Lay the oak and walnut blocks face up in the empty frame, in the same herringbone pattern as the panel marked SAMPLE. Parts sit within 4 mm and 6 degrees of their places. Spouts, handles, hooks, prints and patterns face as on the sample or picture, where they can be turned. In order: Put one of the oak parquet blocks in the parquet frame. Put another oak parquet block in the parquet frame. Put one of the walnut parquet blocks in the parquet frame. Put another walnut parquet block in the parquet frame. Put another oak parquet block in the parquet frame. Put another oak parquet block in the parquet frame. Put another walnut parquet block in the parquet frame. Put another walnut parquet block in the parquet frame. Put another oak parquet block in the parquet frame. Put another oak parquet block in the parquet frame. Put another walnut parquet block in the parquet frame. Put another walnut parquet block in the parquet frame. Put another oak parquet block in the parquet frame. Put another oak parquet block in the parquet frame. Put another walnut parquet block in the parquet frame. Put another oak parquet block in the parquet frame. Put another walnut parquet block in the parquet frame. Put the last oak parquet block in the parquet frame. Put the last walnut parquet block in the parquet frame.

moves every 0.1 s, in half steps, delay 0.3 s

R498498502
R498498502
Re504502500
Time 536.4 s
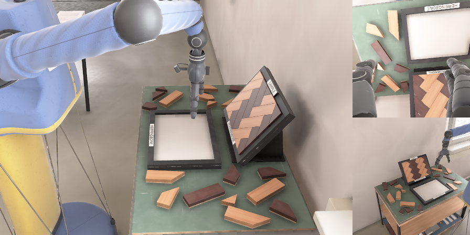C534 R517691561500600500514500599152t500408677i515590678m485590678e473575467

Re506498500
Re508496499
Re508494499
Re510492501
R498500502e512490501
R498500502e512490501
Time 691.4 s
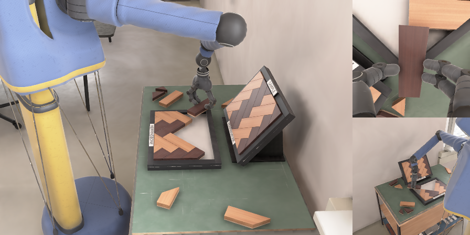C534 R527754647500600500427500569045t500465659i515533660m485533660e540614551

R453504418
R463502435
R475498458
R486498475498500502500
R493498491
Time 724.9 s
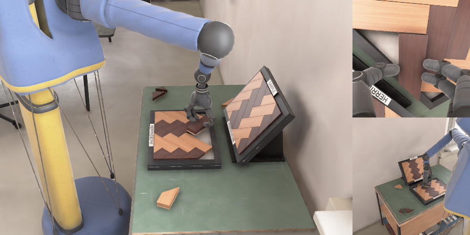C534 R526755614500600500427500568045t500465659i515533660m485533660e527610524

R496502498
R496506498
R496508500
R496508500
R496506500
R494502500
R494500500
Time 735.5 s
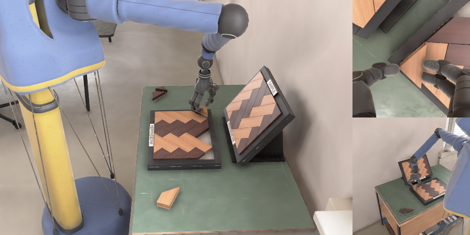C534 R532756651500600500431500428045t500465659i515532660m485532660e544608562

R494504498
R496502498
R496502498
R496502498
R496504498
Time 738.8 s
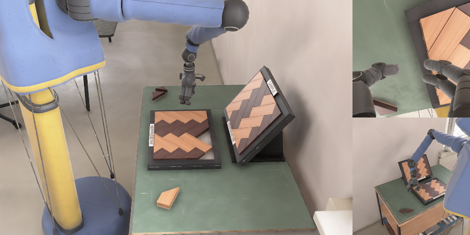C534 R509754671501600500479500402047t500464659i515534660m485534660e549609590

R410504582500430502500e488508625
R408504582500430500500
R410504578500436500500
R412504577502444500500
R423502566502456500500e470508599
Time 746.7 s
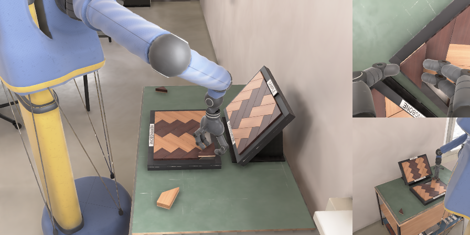C534 R534755563500600500427500569045t500465659i515532660m485533660e492606486

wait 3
R496498502
R494504502
R494508502
R496508500
R498506500
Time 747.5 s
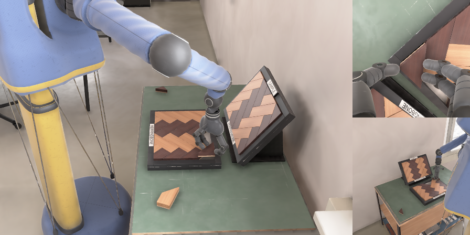C534 R534756563500600500427500569045t500465659i515532660m485533660e492606486

R498504502
R496502504
R496500504
R496500502
R496502502
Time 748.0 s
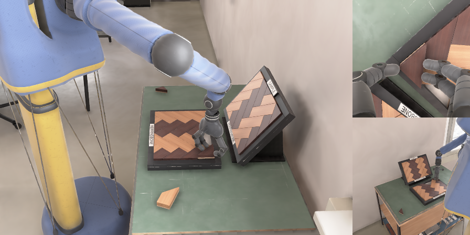C534 R534758563500600500427500569045t500465659i515532660m485533660e494606487

R498504500
R498506500
R496508500
R496510500
R498510500
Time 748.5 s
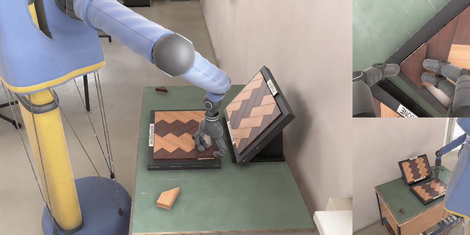C534 R534760564500600500427500569045t500465659i515532660m485533660e495606488

R498508500
R498506500
R498496500
hold
hold
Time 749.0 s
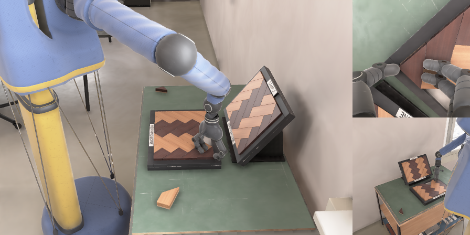C534 R534763564500600500427500569045t500465659i515532660m485532660e496607489

hold
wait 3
Rt500509496i500494498m500494498
Rt500503499i500498500m500498500
R498494498t500499501i500501500m500501500
R498484498
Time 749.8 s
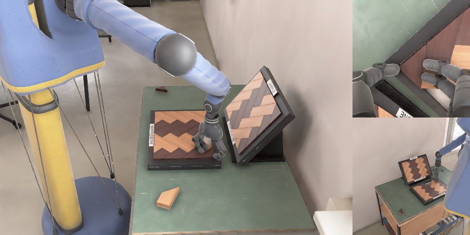C534 R534762564500600500427500569045t500465659i515532660m485532660e496607489

R496470498
R489458493500498500500t500500499i500502500m500502500
R478454480500494500500
R458466453500492500500
R440482429500488500500
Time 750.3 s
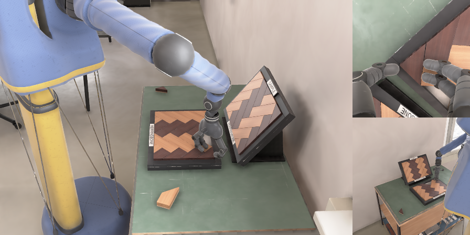C534 R533757563500600500427500568046t500464660i515533660m485533660e492606486

R426496410500484500500e401482444
R422504402500480500500e397480444
R417508398500478500500t500499500e391478449
R420506402500478500500e394472456
R418506402500478500500e397472462
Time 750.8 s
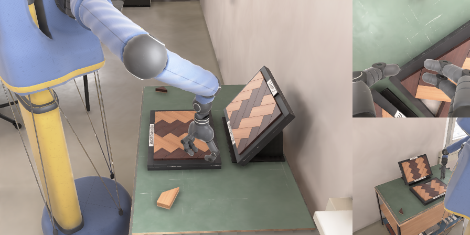C534 R518754544500600500419500558047t500465659i515535660m485535660e469601472

R420506402500480500500e397470468
R424506406500482500500e408466475
R429506413500484500500e420468482
R442502430500490500500e439476489
R456504447500494500500e451486492
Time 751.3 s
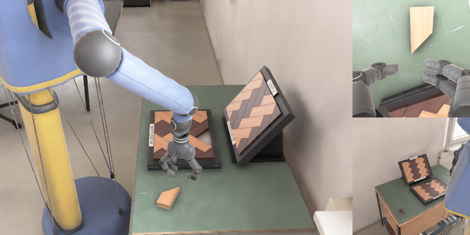C534 R495756515500600501408500540048t500464659i515535660m485535660e442593463

R471502466498496500500
R482500479498498500500
R493498493
R498498498500500500500
hold
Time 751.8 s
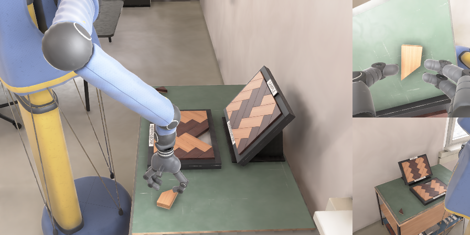C534 R486757504500600500407500536048t500464659i515535660m485535660e430588461

hold
R500496502
hold
R500506502
R500520502
R500532504e524526502
R500536504
R500532504
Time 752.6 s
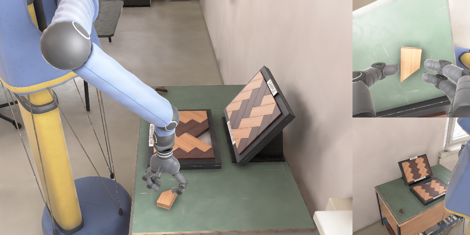C534 R486759504500600500407500536048t500464659i515535660m485535660e431589461

R498522502
R498514502
R500510502
R498506500
hold
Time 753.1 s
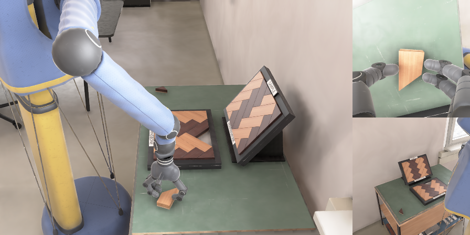C534 R486767504500600500407500536048t500464659i515535660m485535660e436593462

R500498502
Rt500504500i500496500m500496500
Rt500505500i500495500m500495500
Ri500495500m500495500
Rt500501499i500498499m500499499
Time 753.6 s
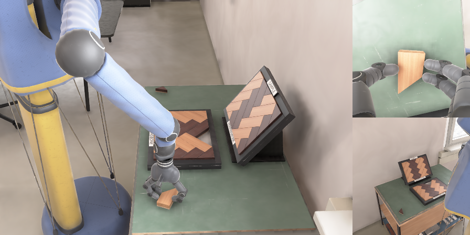C534 R486768504500600500407500536047t500464659i515534660m485534660e437593462

Rt500502499i500498499m500498499
hold
Rt500503498
Ri500497499
hold
Rt500504498m500497499
hold
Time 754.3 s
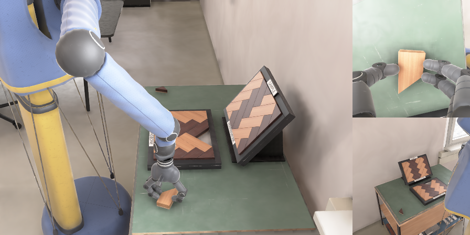C534 R486768504500600500407500536045t500465659i515532660m485532660e437593462

hold
R502500502t500506498i500495499m500495499
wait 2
Rt500507497i500494498m500494498
hold
R500492502t500508497i500493498m500493498
R500478502e486496497
R498456502500502500500t500509496e469484494
R496434502500506500500e455474494
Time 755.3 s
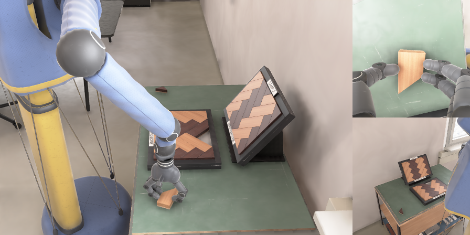C534 R486768504500600500407499536045t500465659i515532660m485532660e437593462

R503428516500512500500t500510495i500492497m500492497
R515438537500522500500
R531458564500534500500t500511496i500491497m500491497e526512504
R544482591500546500500e563536509
R553496606500556502500e591544515
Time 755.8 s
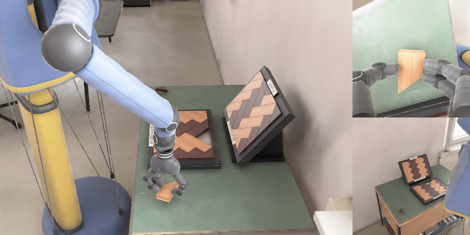C534 R488753507500600501410500544045t500465659i515532660m485532660e429587461

R553500612500564502500e606548521
R551502610500568502500e611546527
R547502605500570500500e607538531
R544500599500570500500e603530538
R544502599500570500500e606528542
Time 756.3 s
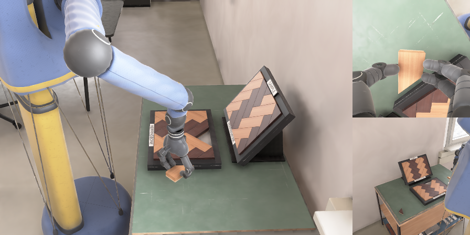C534 R499752530500600500439500579045t500465659i515532660m485532660e450598465

R546502601500570502500e611528551
R548502602500572502500
R546504603500572500500
R547502607500570500500
R547502607502566500500
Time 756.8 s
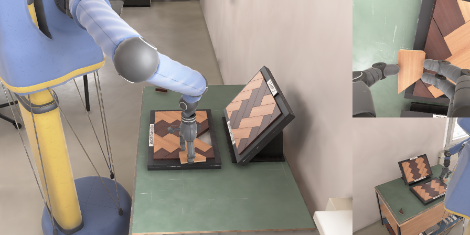C534 R512753557500600500499500600045t500465659i515532660m485532660e480605478

R547500605502558500500
R542500593500548500500e589504579
R532500578500536500500e570504571
R527498560500524498500
R513498537500514500500
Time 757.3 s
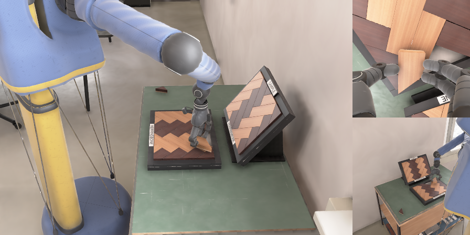C534 R525755584500600500555500584045t500465659i515532660m485532660e507608499

R508496521502508500500
R501498510
hold
hold
hold
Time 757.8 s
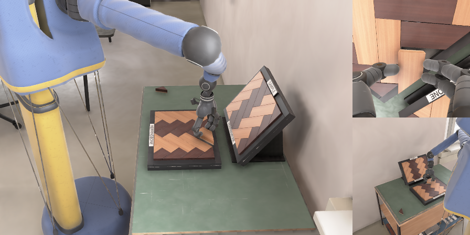C534 R531755596500600500568500573045t500465659i515532660m485532660e515609508

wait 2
R496496498
hold
R496496498
hold
R498496500
hold
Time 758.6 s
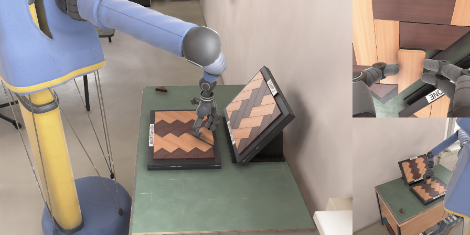C534 R531755596500600501568500573045t500465659i515532660m485532660e515609507

R498500500
R496504500498502500500
R496508502
R496508502
R496508500
R494504500
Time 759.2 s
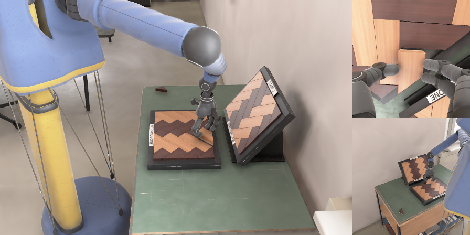C534 R531757596500600500569501572045t500465659i515532660m485532660e516609508

R492502501
R494502500
R496502500
R496502500
R496504500
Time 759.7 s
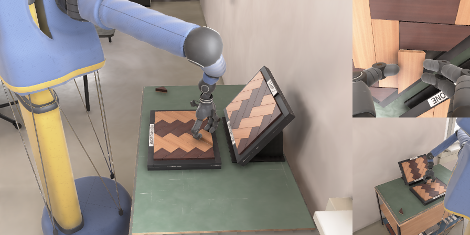C534 R530759596500600500569501572045t500465659i515532660m485532660e516610509

R498506500
R498508502
R498508502
R498508500
R498506498
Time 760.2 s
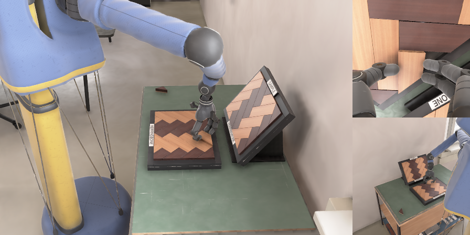C534 R530761596499600500569501572045t500465659i515532660m485532660e517610510

R498506498502500498500
R498496500500500500500
R498496500500500500500
hold
hold
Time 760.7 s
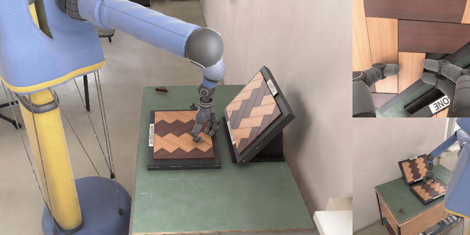C534 R530762596499600500569501573045t500465659i515533660m485533660e518611511

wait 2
Rm500491496
Rt500505498i500496499m500495498
Rt500499501i500499500m500499500
R496488500t500503499i500496498m500496498
R496474500t500508497i500493497m500493497
R493462509500494498500t500512496i500491497m500491497
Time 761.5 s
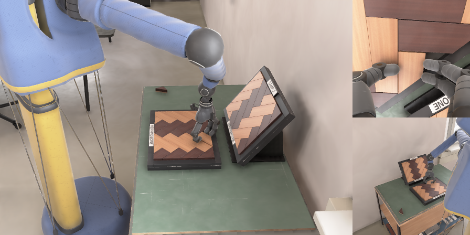C534 R530762596500600500569500573045t500465659i515533660m485532660e517611510

R488454523500482498500m500491497
R478458552500466500500t500512495
R466474581500452500500t500512495i500492498m500486496
R456490600500440500500t500510496i500496500m500486496e561506587
R452500606498432500500i500498500m500492498e571506603
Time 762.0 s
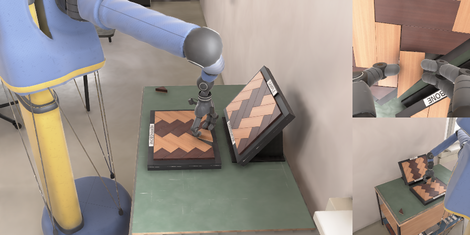C534 R527753603500600501555499583039t500467659i515524658m485534661e518609510

R454500604500426500500t500494503i500508503m500506502e561512605
R457500594500428500500m500508503e552512594
R472498556500456500500i500507502e531504556
R488498519500484500500
hold
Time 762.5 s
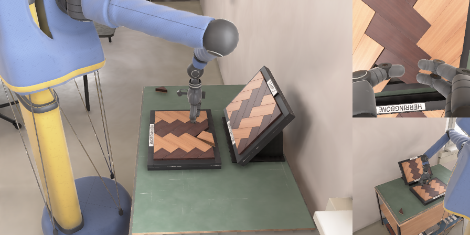C534 R517753627500600500502500600031t500472658i515526659m485526659e534611536

hold
R507498489500500500500t500502500i500498500m500498500
R518498476
R536500451
R554500425500502500500
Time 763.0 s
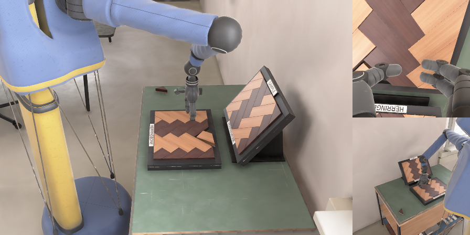C534 R517754628500600500494500600035t500470658i515528660m485528660e535612539

R569502406e446488406
R574502398500504500500e445484410
R576502398500504498500e445486420
R572502404e450490432
R558500421500502498500
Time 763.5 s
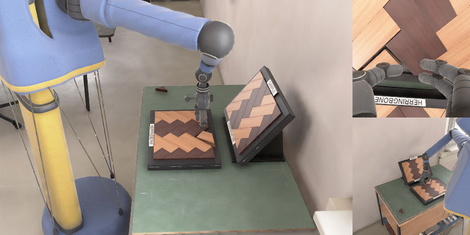C534 R534755606500600500496500600033t500472658i515527660m485527660e524609519

R547500438
R531498459
R516498475
R505498490
hold
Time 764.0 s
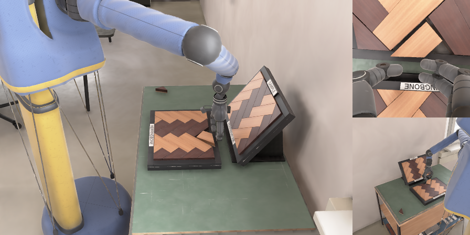C534 R546756589500600500497500600032t500472658i515527660m485527660e514607506

hold
hold
R498508498
R500522494
R500528494
R498528496
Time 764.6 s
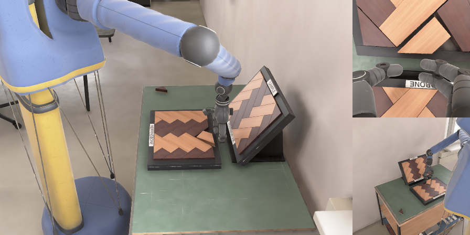C534 R547757587500600500497500600032t500472658i515527660m485527660e514608506

R496520498
R496512500
hold
hold
hold
